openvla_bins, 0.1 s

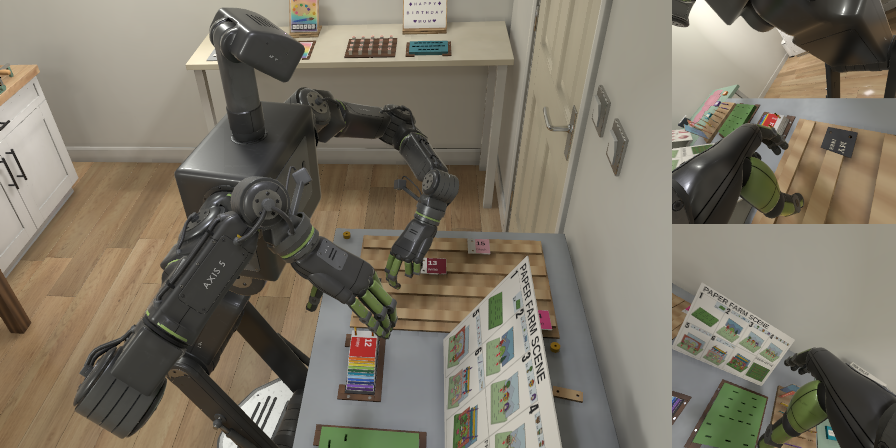R 20 128 875, 7 78 63, 95 13 -27, 96, tips 15 -12 123, 21 106 124, 4 106 125, -13 107 122, -28 104 102. L 163 115 1395, 8 80 60, 70 -47 54, 65, tips 15 -7 124, 24 -87 125, 6 -87 125, -10 -40 66, -22 -39 60. Base. Camera 1069, -7 -78 -63

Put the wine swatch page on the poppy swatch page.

128 128 128 128 128 128 255 128 128 128 128 128 128 128 128 128 128 128 128 128 128 128 137 119 138 128 111 116 172 128 128 128 128 128 128 128 128 128 128 128 128 128 128 128 128 128 128
